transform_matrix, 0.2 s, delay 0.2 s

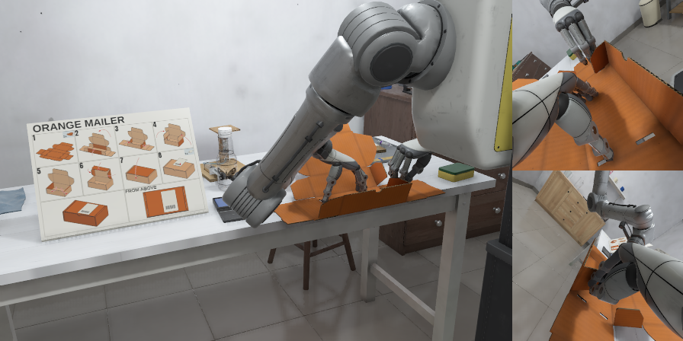R 449 -107 802, 16 36 -92, -8 93 35, 0, tips 18 45 134, 26 55 135, 7 53 134, -11 55 131. L 504 38 767, 1 -3 -100, 0 100 -3, 102, tips 9 8 134, 25 -110 136, 6 -110 135, -11 -110 131. Base. Camera -555 670 1263, 89 -31 -32, -34 -94 -3
right matrix: -0.984 -0.075 0.160 0.449 -0.013 0.933 0.360 -0.107 -0.176 0.352 -0.919 0.802; gripper: 0.000; thumb: 0.018 0.045 0.134; index: 0.026 0.055 0.135; middle: 0.007 0.053 0.134; ring: -0.011 0.055 0.131
left matrix: -1.000 -0.003 0.008 0.504 -0.003 0.999 -0.032 0.038 -0.008 -0.032 -0.999 0.767; gripper: 0.102; thumb: 0.009 0.008 0.134; index: 0.025 -0.110 0.136; middle: 0.006 -0.110 0.135; ring: -0.011 -0.110 0.131
base: 0.000 0.000 0.000

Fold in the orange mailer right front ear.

right matrix: -0.975 -0.065 0.211 0.438 -0.012 0.970 0.242 -0.080 -0.221 0.233 -0.947 0.796; thumb: 0.018 0.047 0.133; index: 0.025 0.053 0.135; ring: -0.011 0.054 0.131
left matrix: -1.000 -0.002 -0.002 0.502 -0.002 1.000 -0.002 0.038 0.002 -0.002 -1.000 0.758; thumb: 0.009 0.007 0.134; index: 0.024 -0.110 0.136; middle: 0.006 -0.114 0.136
